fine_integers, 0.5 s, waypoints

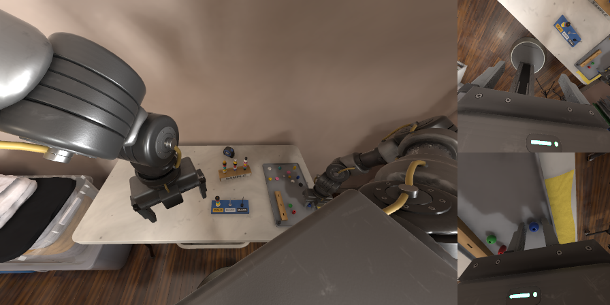R 229 -562 18, 0 0 -100, -54 -84 0, 32. L 317 -10 430, 0 0 -100, 0 -100 0, 110. Base. Camera 121 -38 779, 60 -32 -73, -47 -88 0
22924,-56222,1838,-30101,8888,39,3242,31684,-1032,42978,-31414,-11,-1,11000,0,0,0

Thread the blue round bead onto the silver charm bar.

22911,-56229,1933,-30060,9018,37,42,31681,-1002,42999,-31419,-5,0,11000,1,0,-4
